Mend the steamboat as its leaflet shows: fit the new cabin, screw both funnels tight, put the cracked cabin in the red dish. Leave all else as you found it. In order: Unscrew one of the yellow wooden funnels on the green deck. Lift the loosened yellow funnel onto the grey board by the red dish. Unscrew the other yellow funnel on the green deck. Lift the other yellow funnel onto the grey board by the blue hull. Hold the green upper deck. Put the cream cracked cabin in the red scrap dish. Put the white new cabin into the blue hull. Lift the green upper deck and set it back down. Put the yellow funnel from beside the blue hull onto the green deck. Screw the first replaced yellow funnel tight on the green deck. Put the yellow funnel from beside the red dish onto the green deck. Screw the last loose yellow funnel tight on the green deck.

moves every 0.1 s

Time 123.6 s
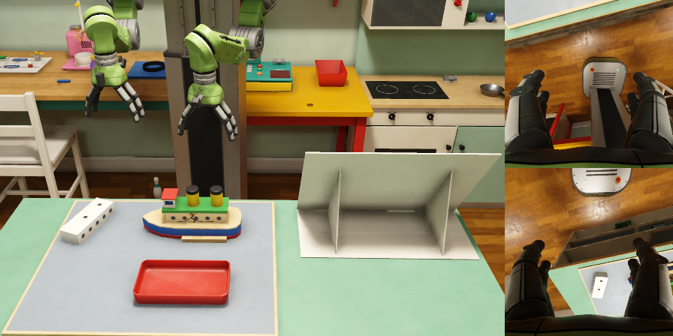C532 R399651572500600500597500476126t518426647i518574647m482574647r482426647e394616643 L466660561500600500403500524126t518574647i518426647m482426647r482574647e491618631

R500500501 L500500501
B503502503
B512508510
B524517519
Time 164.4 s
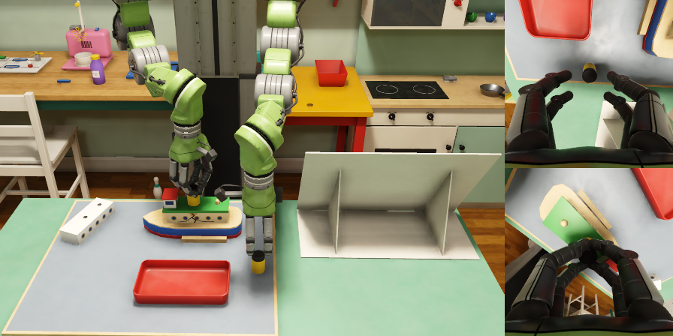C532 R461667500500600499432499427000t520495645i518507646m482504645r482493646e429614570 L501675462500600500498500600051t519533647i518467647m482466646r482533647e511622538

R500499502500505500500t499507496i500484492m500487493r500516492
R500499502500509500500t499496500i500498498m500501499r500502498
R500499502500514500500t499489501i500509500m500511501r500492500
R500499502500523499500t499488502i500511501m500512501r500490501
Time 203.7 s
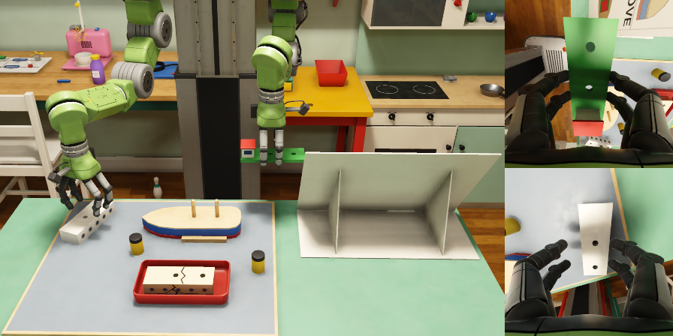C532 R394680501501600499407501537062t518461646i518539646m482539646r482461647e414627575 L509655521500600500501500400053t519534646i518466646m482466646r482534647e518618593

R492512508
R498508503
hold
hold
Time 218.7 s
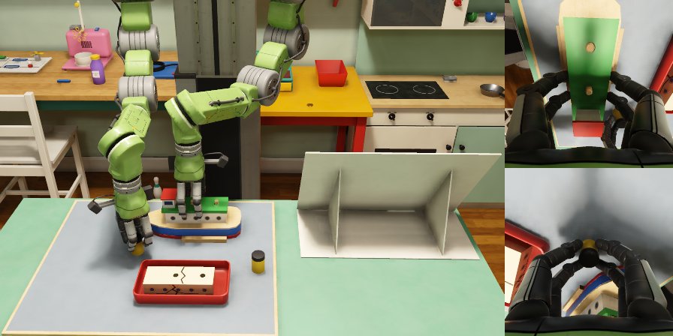C532 R429689477499600500448500585015t518485647i518516646m482516646r482485647e422629554 L461679500500600500500500400057t519536646i518464646m482464646r482536647e501627565

Rt500505500i500496500m500496500r500505500 Lt500502500i500498500m500498500r500502500
Rt500505500i500496500m500496500r500505500 Lt500505500i500494500m500494500r500506500
Rt500505500i500496500m500496500r500505500 Lt500505500i500494500m500494500
Rt499500500i500495500m500500501r500505500
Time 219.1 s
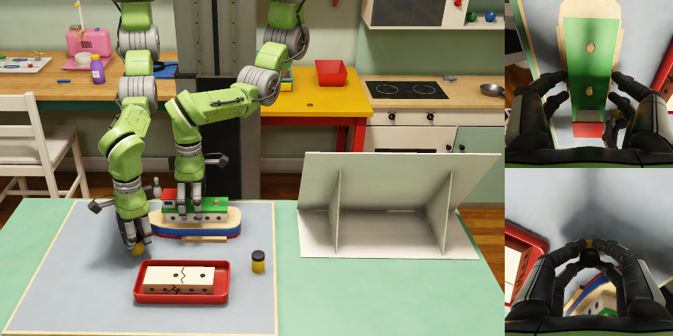C532 R429689477499600500448500585006t519490647i518513647m482513647r482490647e422629555 L461679500500600500500500400067t519541646i518459646m482459646r482541647e501627565

Rt500503498i500495498m500495498r500505497
Rt500509496i500488494m500486494r500513494
Rt500515493i500481490m500479489r500519490
R500498501i500481491r500519490
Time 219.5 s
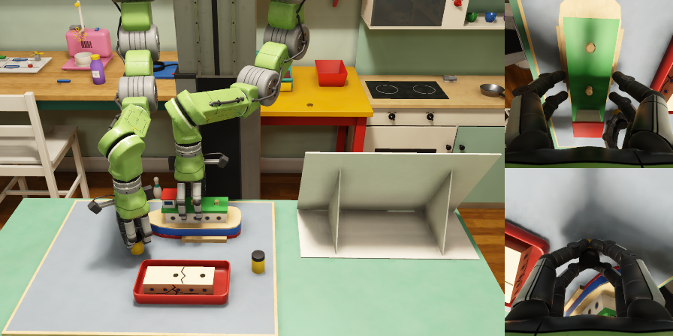C532 R429689477499600500448500585000t519494645i518509645m482507644r482494645e422629555 L461679500500600500500500400068t519542646i518458646m482458646r482542646e501627565

R500492501t499512494m500482491r500519490 L500499501
R501483501500499500500m500484492 L500497501
R501471501500492500500i500482491 L500491501
R503462502500483500500 L501484501
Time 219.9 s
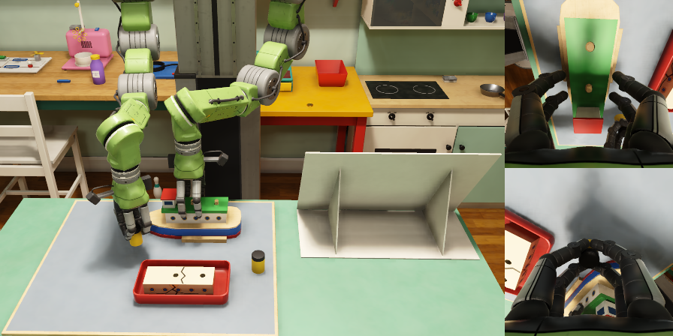C532 R429680477500600499441500581000t520494645i518509645m482507644r482494645e422627554 L461677500500600499500499400068t519542646i518458646m482458646r482542646e501627565

R507453505500472500500 L502479500
R512448509501464500500 L505478497
R519452514501462500500 L514481489
R526461519501463500500 L524487479
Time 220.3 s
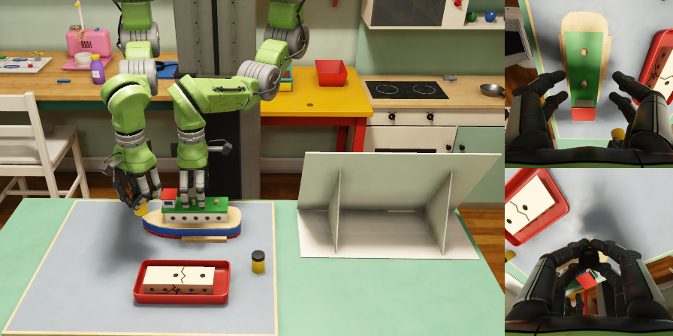C532 R435660482500600499410501544000t520494645i518509645m482507644r482494645e424618556 L465669496500600499500499400068t519542646i518458646m482458646r482542646e501623563

R533475524501464501500 L534491469
R538486527501463501500 L541494461500499500500
R543497531501461500500 L546497457
R545504531501461500500 L547500457
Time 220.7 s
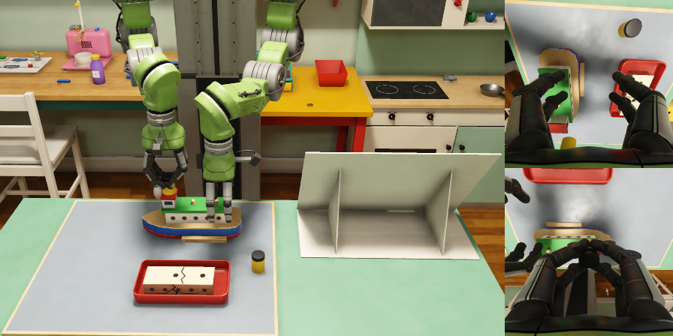C532 R451656493500600499400500490000t520494645i518509645m482507644r482494645e428613563 L482667480500600500501500400068t519542646i518458646m482458646r482542646e505619553

R537512527501468500500 L546504458
R527518520501478500500 L543509460
R515520512501489499500 L535517467
R505517505501496499500 L526523476
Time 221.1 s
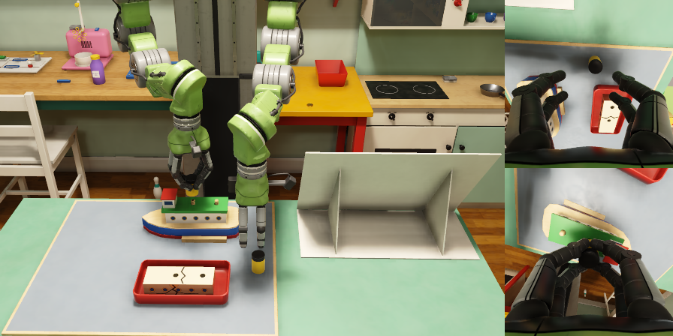C532 R461663500500600500407500463000t520494645i518509645m482507644r482494645e430616569 L499672464500600501501501400068t519542646i518458646m482458646r482542646e510616541

R500510502 L514523488
L504519496
L499512501
hold
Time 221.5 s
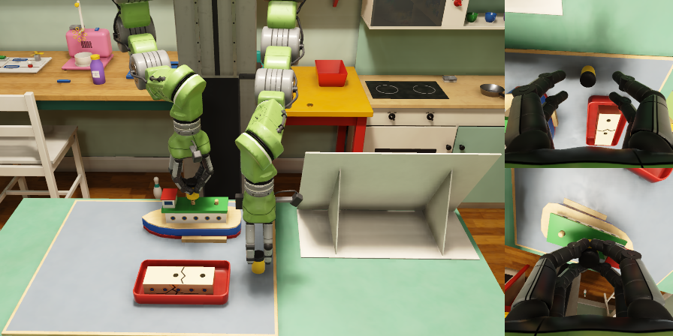C532 R461665500500600500407500463000t520494645i518509645m482507644r482494645e430617569 L501679462500600500501500400068t519542646i518458646m482458646r482542646e511618538

R500500501
hold
hold
hold
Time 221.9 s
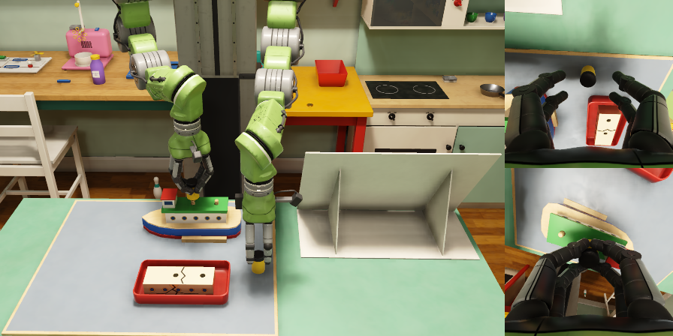C532 R461665500500600500407500463000t520494645i518509645m482507644r482494645e430617569 L501679462500600500501500400068t519542646i518458646m482458646r482542646e511618539

R499501501500489500500 L500499501
R499503501499480500500
R499505501499483500500
R500505501500491500500
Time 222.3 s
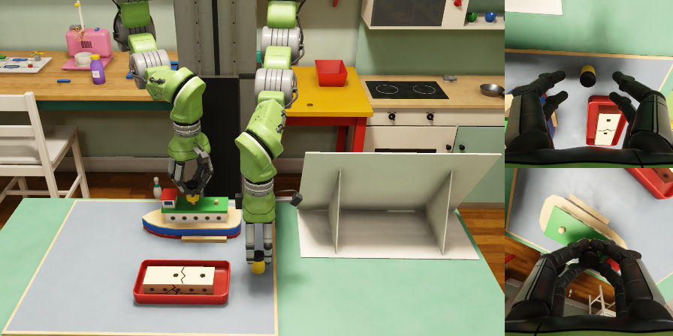C532 R461667500500600500417500445000t520494645i518509645m482507644r482494645e429617569 L501679462500600500501500400068t519542646i518458646m482458646r482542646e511618539

R500505501
R500504501500501500500
R499503501500510500500
R500500501499522500500
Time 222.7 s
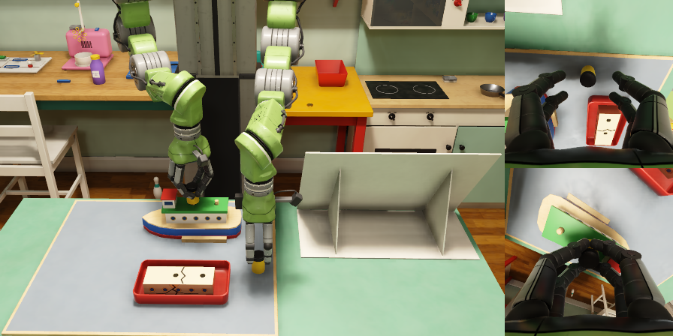C532 R461668500500600500412500452000t520495645i518509645m482507644r482494645e429618569 L501679462500600500501500400068t519542646i518458646m482458646r482542646e511618539

R500500501500537500500
R500501500500548500500
R500501500500553500500
R500501501500553500500
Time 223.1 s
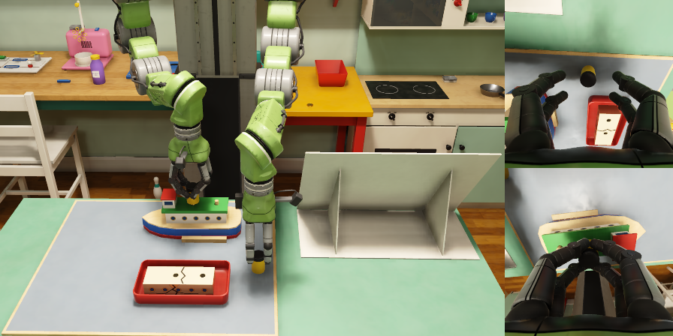C532 R461668500500600500402500519000t520495645i518509645m482507644r482494645e430621569 L501679462500600500501500400068t519542646i518458646m482458646r482542646e511618539

R499501501500553500500
R499501501500553500500
R499501501500554500500
R499501501500554500500
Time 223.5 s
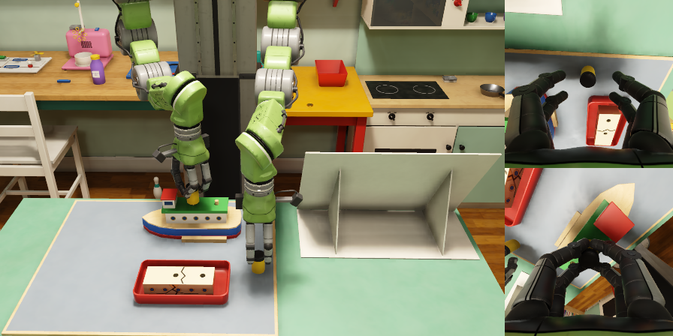C532 R461668500500600500444500583000t520495645i518509645m482507644r482494645e430625568 L501679462500600500501500400068t519542646i518458646m482458646r482542646e511618539

R499501501500554500500
R499501501500553500500
R499501501500554500500
R499501501500554500500e501504497
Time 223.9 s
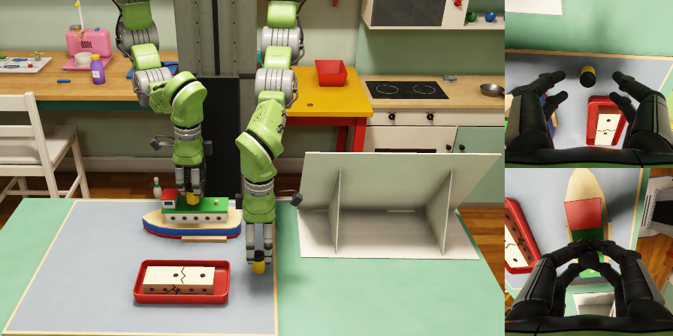C532 R461668500500600499519501598000t520495645i518509645m482507644r482494645e430629567 L501679462500600500501500400068t519542646i518458646m482458646r482542646e511618539

R499501501500554500500e500501498
R499501501500553499500e500500498
R499501501500553499500e500501498
R499501501500554500500e500500499
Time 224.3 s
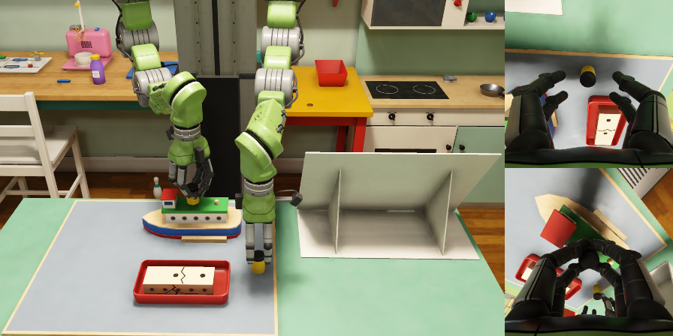C532 R461668500500600500582500557000t520495645i518509645m482507644r482494645e430629567 L501679462500600500501500400068t519542646i518458646m482458646r482542646e511618539

R500501501500554500500
R500501502500554500500e500500500 Le500500499
R500501502500553500500
R500501501500553500500e500500500 Le500501499
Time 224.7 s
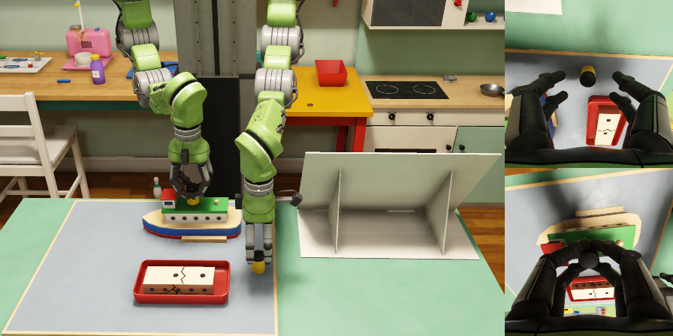C532 R461669500500600500598500482000t520495645i518509645m482507644r482494645e431629567 L501679462500600500501500400068t519542646i518458646m482458646r482542646e511618539

R500501502499554500500e500501499
R500501502499554500500e499500500 Le500496499
R500501501500554499500 L500499501500499500500
R500501501500553499500
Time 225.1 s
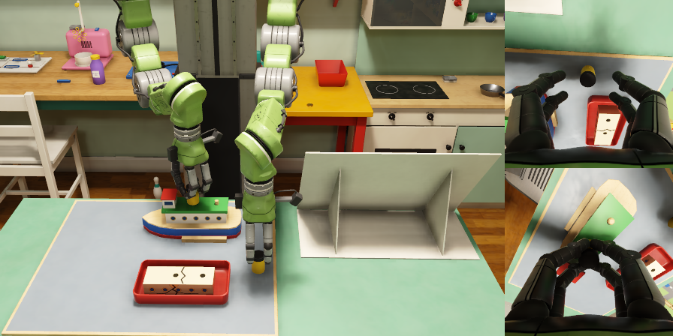C532 R461669500500600500557500418000t520495645i518509645m482507644r482494645e430630567 L501679462500600500502500400068t519542646i518458646m482458646r482542646e511618539

R500501501500553500500
R500501501500554500500
R500501501500554500500
R500501501500550500500
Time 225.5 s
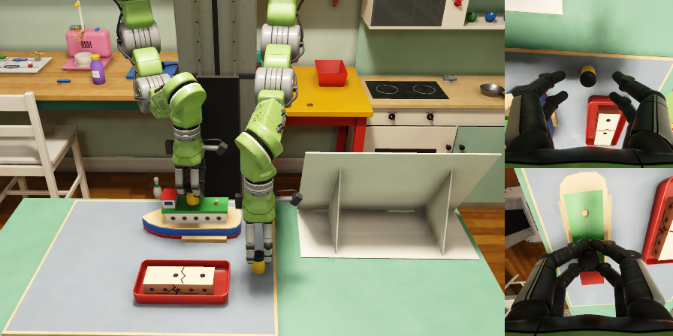C532 R461669500500600500482500402000t520495645i518509645m482507644r482494645e431633566 L501679462500600500502500400068t519542646i518458646m482458646r482542646e511618539

R500500501500532500500
hold
hold
hold
R500500501500498500500t499509495i500484493m500486493r500515492
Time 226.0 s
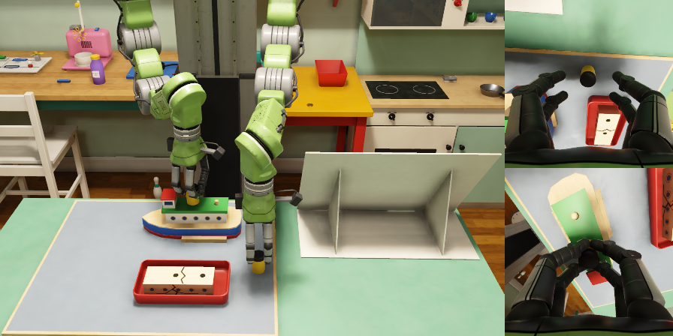C532 R461669500500600500464500407000t520495645i518509645m482507644r482494645e431634565 L501679462500600500502500400068t519542646i518458646m482458646r482542646e511618539

R500500501500496500500t499501498i500493497m500496498r500505497
R500500501500492500500t499492501i500504501m500506502r500493501
R500500501500486500500t499489502i500508502m500510503r500489502
R501500501500477500500t499489502i500509502m500511502r500489502
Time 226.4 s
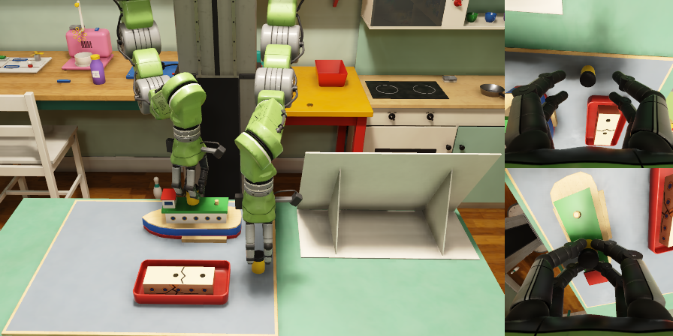C532 R461669500500600500475500403009t519488646i518512646m482511646r482489646e431634565 L501679462500600500502500400068t519542646i518458646m482458646r482542646e511618539

R501500501500467500500t498492501i500507501m500509501r500491501
R500499501499457500500t499498500i500503500m500503500r500497500
R499499501500450500500t500501500i500499500
R499498501500447500500i500499500m500499500r500501500
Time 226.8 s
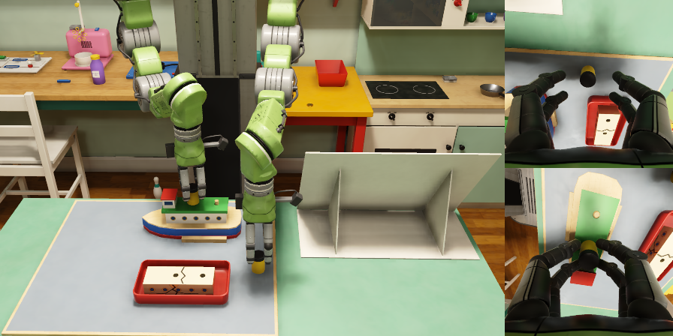C532 R461669500500600500533500406020t518482646i518518647m482518647r482482647e431632566 L501679462500600500502500400068t519542646i518458646m482458646r482542646e511618539

R500499501500446500500i500499500m500499500
R500499501500446500500r500501500
R500499501500446500500
R500499501500446500500
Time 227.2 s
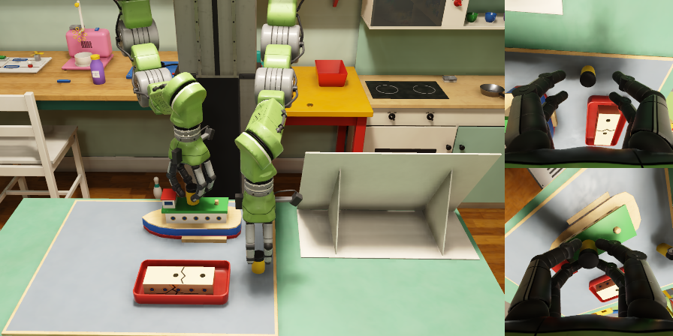C532 R461669500500600500590500457018t519483646i518517647m482517646r482483646e430629567 L501679462500600500502500400068t519542646i518458646m482458646r482542646e511618539

R500499501499445500500
R499499501499446500500
R500499501500446500500
R500499501500446501500
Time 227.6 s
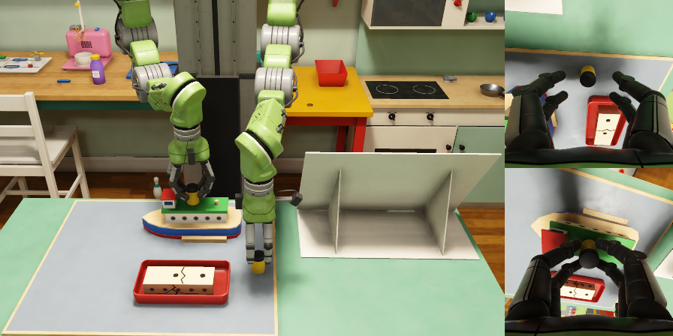C532 R461669500500600500594500535018t519483646i518517647m482517646r482483646e430626568 L501679462500600500502500400068t519542646i518458646m482458646r482542646e511618539

R500499501500445501500
R500499501500446500500
R500499501500446500500
R499499501500446500500
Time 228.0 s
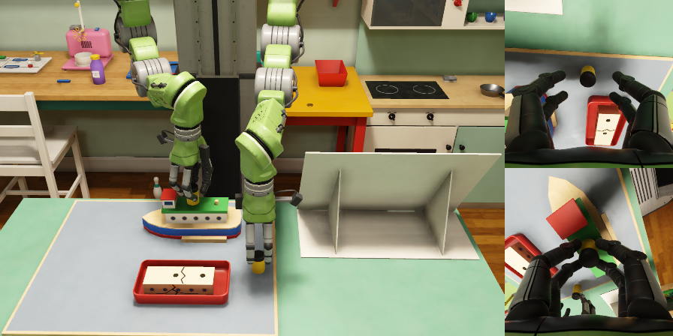C532 R461669500500600500541500591018t519483646i518517647m482517646r482483646e430622568 L501679462500600500502500400068t519542646i518458646m482458646r482542646e511618539

R499499501500445500500
R500499501500445500500
R500499501500446500500
R500499500500446500500
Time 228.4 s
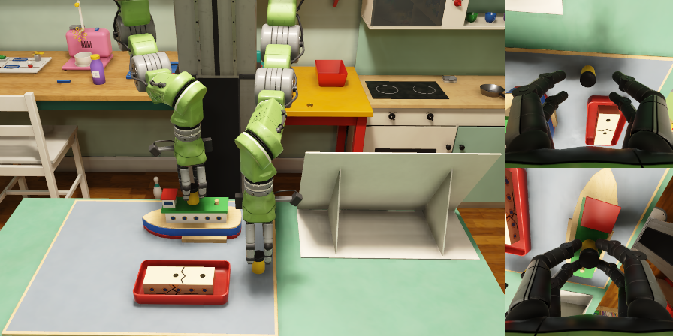C532 R461668500500600500463500593018t519483646i518517647m482517646r482483646e429619569 L501679462500600500502500400068t519542646i518458646m482458646r482542646e511618539

R499499501500446500500
R500499501500446500500
R500499501499449500500e499488501 Le500500499
R500499501500467500500
